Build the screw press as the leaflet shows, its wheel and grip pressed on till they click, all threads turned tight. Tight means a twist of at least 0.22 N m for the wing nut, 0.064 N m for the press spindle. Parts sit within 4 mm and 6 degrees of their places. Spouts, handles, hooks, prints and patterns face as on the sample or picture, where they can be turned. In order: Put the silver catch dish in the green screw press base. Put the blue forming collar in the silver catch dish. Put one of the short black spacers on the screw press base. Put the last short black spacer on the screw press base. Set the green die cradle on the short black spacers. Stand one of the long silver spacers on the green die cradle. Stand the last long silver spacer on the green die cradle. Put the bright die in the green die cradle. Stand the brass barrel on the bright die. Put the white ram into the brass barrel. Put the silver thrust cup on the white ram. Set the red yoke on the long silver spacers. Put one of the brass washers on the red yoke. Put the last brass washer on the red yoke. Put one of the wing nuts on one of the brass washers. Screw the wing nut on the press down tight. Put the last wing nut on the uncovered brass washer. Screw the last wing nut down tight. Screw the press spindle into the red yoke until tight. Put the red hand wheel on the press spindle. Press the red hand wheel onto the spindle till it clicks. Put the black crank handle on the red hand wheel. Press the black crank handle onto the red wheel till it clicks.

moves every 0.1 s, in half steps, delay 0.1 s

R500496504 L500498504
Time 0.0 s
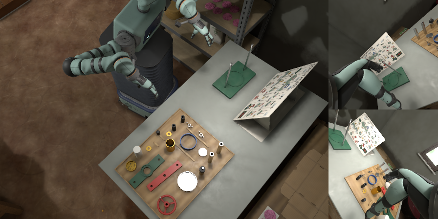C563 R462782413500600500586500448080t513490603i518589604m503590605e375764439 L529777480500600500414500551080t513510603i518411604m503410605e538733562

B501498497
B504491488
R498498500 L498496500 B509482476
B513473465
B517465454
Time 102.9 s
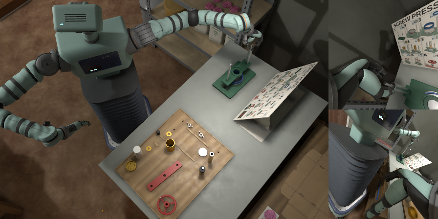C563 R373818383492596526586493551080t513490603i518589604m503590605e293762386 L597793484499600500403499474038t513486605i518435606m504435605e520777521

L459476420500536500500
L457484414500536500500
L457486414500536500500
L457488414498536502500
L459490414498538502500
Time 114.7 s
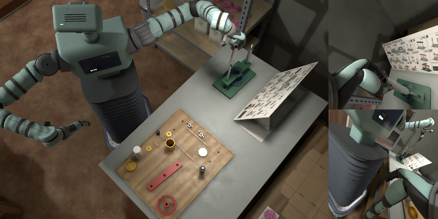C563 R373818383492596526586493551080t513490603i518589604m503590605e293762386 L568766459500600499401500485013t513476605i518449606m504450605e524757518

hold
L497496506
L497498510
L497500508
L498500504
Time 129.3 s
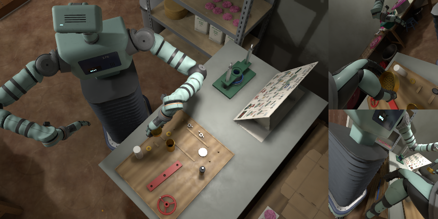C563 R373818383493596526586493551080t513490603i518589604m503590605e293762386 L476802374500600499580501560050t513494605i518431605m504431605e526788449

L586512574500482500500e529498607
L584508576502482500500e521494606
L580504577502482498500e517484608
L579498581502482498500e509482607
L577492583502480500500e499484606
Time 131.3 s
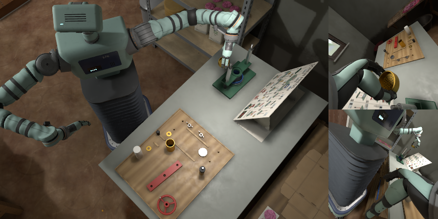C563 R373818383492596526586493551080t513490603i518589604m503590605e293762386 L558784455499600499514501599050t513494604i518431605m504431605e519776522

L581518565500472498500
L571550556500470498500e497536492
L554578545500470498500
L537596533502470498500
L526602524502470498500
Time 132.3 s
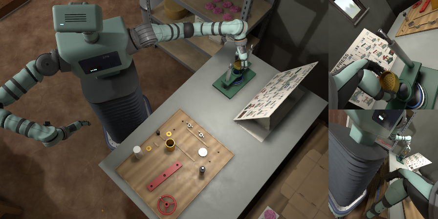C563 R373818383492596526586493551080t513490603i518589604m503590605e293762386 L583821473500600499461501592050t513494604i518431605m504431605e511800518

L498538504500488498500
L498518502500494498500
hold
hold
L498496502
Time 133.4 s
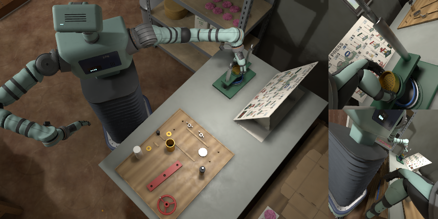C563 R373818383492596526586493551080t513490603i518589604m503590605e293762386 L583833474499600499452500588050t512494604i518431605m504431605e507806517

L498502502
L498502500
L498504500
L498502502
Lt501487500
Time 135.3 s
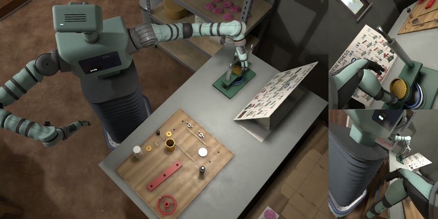C563 R373818383492596526586493551080t513490603i518589604m503590605e293762386 L582815473500600500460500592067t512501605i518421605m503421605e513794521

L472398477500518500500e523438512
L459406468500518500500e517444512
L448420457500520500500e513454507
L437440444500520502500
L427460435498518502500
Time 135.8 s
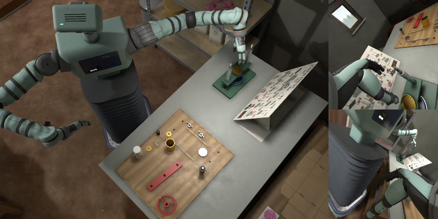C563 R373818383492596526586493551080t513490603i518589604m503590605e293762386 L574792466500600501476499597067t512501605i518421605m503421605e517782523

L424478431498518500500
L424488427500518500500
L424496423500518502500e516496479
L427504421498518502500e516504475
L429510422498518502500e519504470
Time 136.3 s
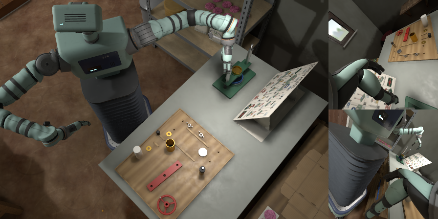C563 R373818383492596526586493551080t513490603i518589604m503590605e293762386 L553786446500600501493499600067t512501605i518421605m503421605e520778521

L431512420498516502500
L431516420498516502500
L433520420498516500500
L433522420498516500500
L433522418496518502500
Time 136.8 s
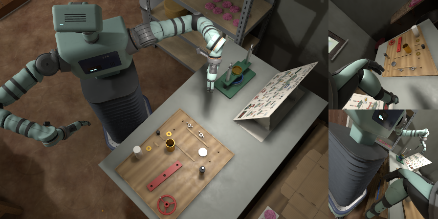C563 R373818383492596526586493551080t513490603i518589604m503590605e293762386 L535791424500600502508498600067t512501605i518421605m503421605e526776511

L433522418496516502500e526488436
L433522420498516500500
L433522422498516500500
L433522422496516502500
L431522422496516502500e514512409
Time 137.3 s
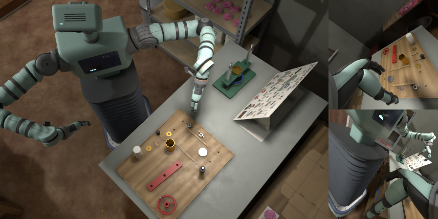C563 R373818383492596525586493551080t513490603i518589604m503590605e293761386 L517798402500600502524498597067t512501605i518421605m503421605e533769494

L431524422496514500500e506540402
L429526422496514500500e497556397
L428530424496516502500
L432544430498516502500
L439558438498514500500
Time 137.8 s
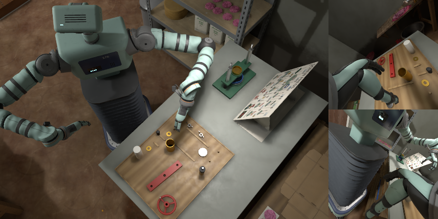C563 R373818383492596526586493551080t513490603i518589604m503590605e293762386 L498806381500600502537499593067t512501605i518421605m503421605e534778468

L452572454496514500500
L465580467496514500500
L477576482498510500500
L489562491498508500500
L494542497498506500500e482534498
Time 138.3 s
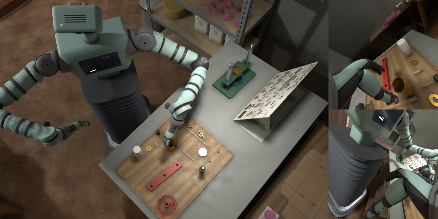C563 R373818383492596526586493551080t513490603i518589604m503590605e293762386 L487828369500600501549499587067t512501605i518421605m503421605e525795455

L498524500498504500500
L500510500
hold
hold
hold
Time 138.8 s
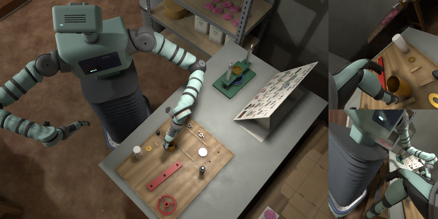C563 R373818383492596526586493551080t513490603i518589604m503590605e293762386 L486833368500600500551500586067t512501605i518421605m503421605e524798456

hold
hold
L498496502
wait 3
L500506504t501496500i500505500m500505500
L499518506
L499528506t500496500
L500534504t500498500i500503500m500501500
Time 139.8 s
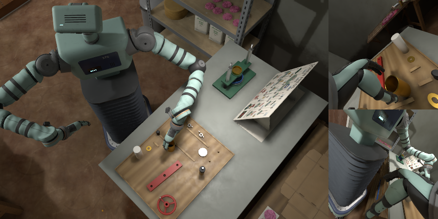C563 R373818383492596526586493551080t513490603i518589604m503590605e293762386 L486835369500600500551500586061t513498605i518424605m503424605e523799456

L498528502t500493500i500505500m500502500
L498516502t500499500i500500501m500501500
L500506502i500499500
Lm500499500
Li500499500
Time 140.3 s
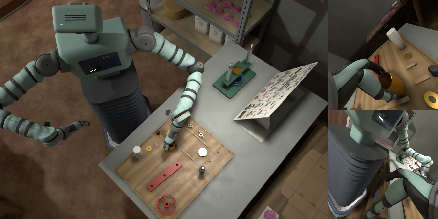C563 R373818383492596526586493551080t513490603i518589604m503590605e293762386 L486842369500600500551500586055t513495605i518427606m503426605e522802458

hold
Lt500498500i500503500m500503500
Lt500496500i500504500m500505500
Li500504500
Lt500496500i500505500m500505500
Lt500496500i500505500m500505500
Lt500496500i500505500m500505500
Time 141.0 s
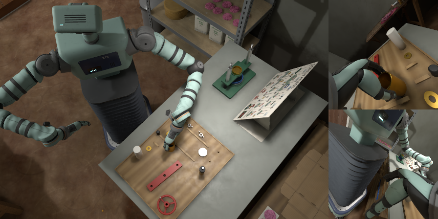C563 R373818383492596526586493551080t513490603i518589604m503590605e293762386 L486842369500600500551500586049t513492605i518430605m504430605e522802458

Lt500496500i501500500m500505500
Lt500496500i500499500m500501500
Lt500497500i500503500
Lt500492499i500506499m500502499
Lt501488499i500509499m500505499
Lt501488498
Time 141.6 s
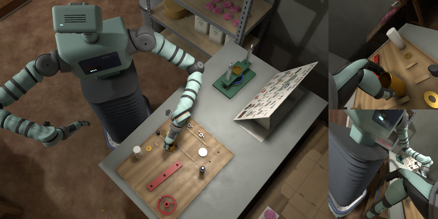C563 R373818383492596526586493551080t513490603i518589604m503590605e293762386 L486842369500600500551500586042t513489605i518433605m503434605e522802458

L500496502t501487498i499509499m500506499
L500490502
L500482502
L500464502
L500446502500498500500
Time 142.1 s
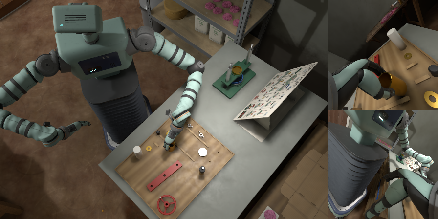C563 R373818383492596526586493551080t513490603i518589604m503590605e293762386 L486840369500600500551500586040t513488605i518434605m503435605e523801457

L505422506500496500500
L513404513500494500500
L528404527500492500500e529446517
L543410538500492500500
L558428549500492500500
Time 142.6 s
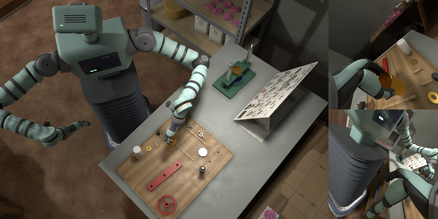C563 R373818383493596526586493551080t513490603i518589604m503590605e293762386 L491818373500600500546500589040t513488605i518434605m503435605e530787461

L569446558500492500500
L577466565500492500500
L580482567502492500500e509464583
L582496567502492500500
L582502567500492500500t499487498
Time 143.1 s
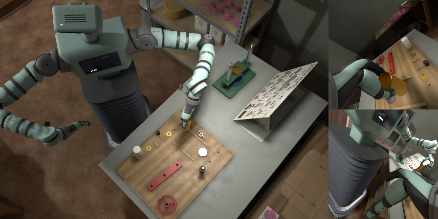C563 R373818383493596526586493551080t513490603i518589604m503590605e293762386 L509808387500600500540500592040t513488605i518435605m503435605e534776479

L582504567500492500500
L582504567502492498500e486504563
L584504570502492498500
L584502570502492500500
L582496569502492500500
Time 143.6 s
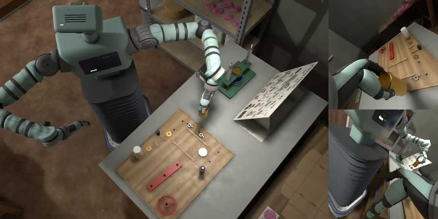C563 R373818383493596526586493551080t513490603i518589604m503590605e293762386 L531810405500600500533500594040t512488604i518435605m503435605e531775498

L582492569500492498500
L582490569500492498500
L582486567502492498500
L580480567502492498500
L580476569502492498500
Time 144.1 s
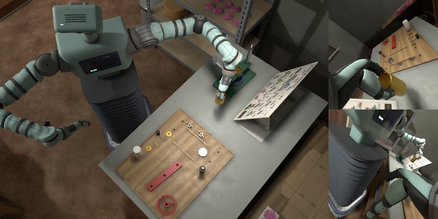C563 R373818383492596526586493551080t513490603i518589604m503590605e293762386 L556808425499600500526500597040t512488604i518435605m503435605e527776508

L578474571502492500500
L574472575500492500500
L567476580500492498500
L559484587502490498500t502487499
L544492596502490498500
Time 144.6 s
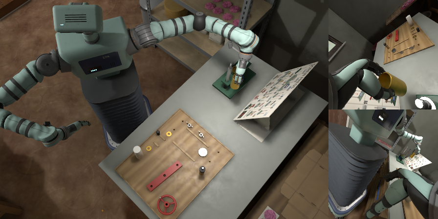C563 R373818383492596526586493551080t513490603i518589604m503590605e293762386 L575803442499600499520501598040t512488604i518435605m503435605e527773510

L529502603502492498500
L515516604502492498500
L504526595502492500500
L500536572502494500500
L500540548502496500500
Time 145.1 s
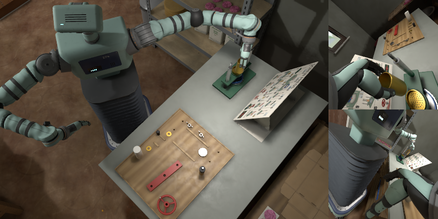C563 R373818383492596526586493551080t513490603i518589604m503590605e293762386 L582807470500600500512500599041t513488605i518435605m503435605e522776519

L500532526
L497520512500498500500
L496506504
Lt500487498
hold
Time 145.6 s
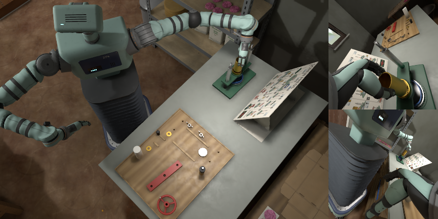C563 R373818383492596526586493551080t513490603i518589604m503590605e293762386 L583814475499600500510500599041t513488605i518435605m503435605e520779520

hold
hold
hold
hold
L496494502
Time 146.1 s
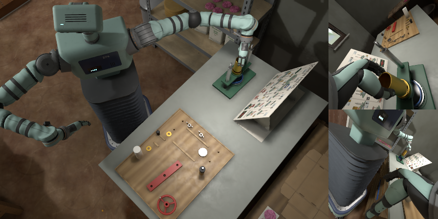C563 R373818383492596526586493551080t513490603i518589604m503590605e293762386 L583814475499600500510500599040t513488605i518435605m503435605e520779520

hold
hold
hold
L496498500500500498500
L496500500500498496500
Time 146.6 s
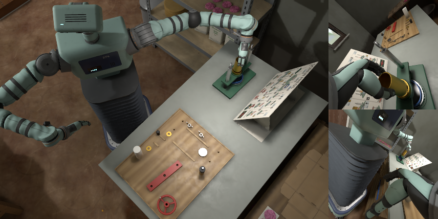C563 R373818383492596526586493551080t513490603i518589604m503590605e293762386 L582814475500600500510500599040t513488605i518435605m503435605e520779520

L496500500500490496500
L496500502500480498500
L496500502500472498500
L498498502500466498500
L498496500498464500500
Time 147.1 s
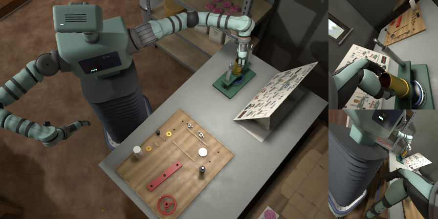C563 R373818383492596526586493551080t513490603i518589604m503590605e293762386 L582816475502600501496499600040t513488605i518435605m503435605e517782524

L498496500498464500500
L496496500500464500500
L496496502500466500500t499487498m501505499
L498500502498472500500
L498502500498480498500
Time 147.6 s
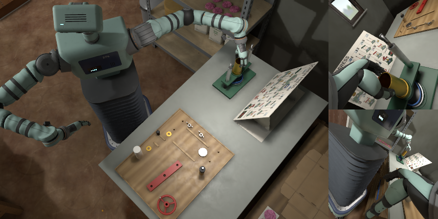C563 R373818383492596526586493551080t513490603i518589604m503590605e293762386 L582816474501600501463499593040t513488605i518435605m503435605e512783529

L498500500500490498500
hold
L498494502500500500500
hold
L496494502
